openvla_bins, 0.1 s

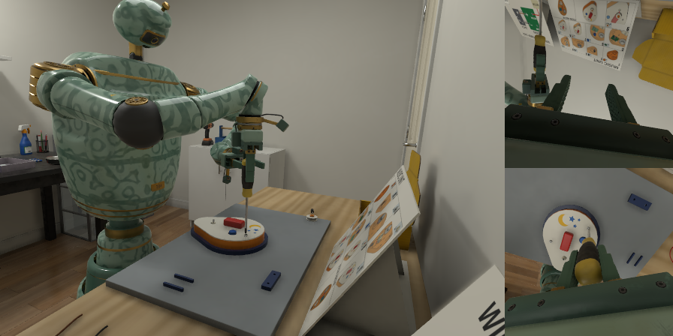R -10 20 767, -3 98 19, 19 19 -96, 29. L 4 -6 975, 59 23 -78, 81 -8 58, 56. Base. Camera 1150, 4 -98 -19

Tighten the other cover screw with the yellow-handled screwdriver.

128 129 129 130 89 120 44 128 128 128 128 128 128 131 128 128 128
